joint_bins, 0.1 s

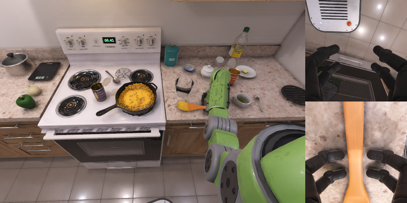R joints 35 31 22 44 139 120 -56, 527 -515 913, 0 1 -100, -94 34 1, 34, tips 19 -25 130, 18 25 131, -18 25 131, -18 -25 130. L joints -3 -56 18 124 148 104 61, 167 192 826, 0 0 -100, 0 100 0, 59, tips 18 38 147, 18 -38 147, -18 -38 147, -18 38 147. Torso joints 796. Base. Head -18 50. Camera 105 -25 1638, 61 -20 -77, -31 -95 0

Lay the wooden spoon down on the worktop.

126 122 139 132 119 142 123 68 128 128 128 128 128 128 128 128 128 128 128 128 128 128 128 128 128 128 128 120 128 128 128 128 128 128 128 128 128 128 128 128 128 128 128 128 128 128
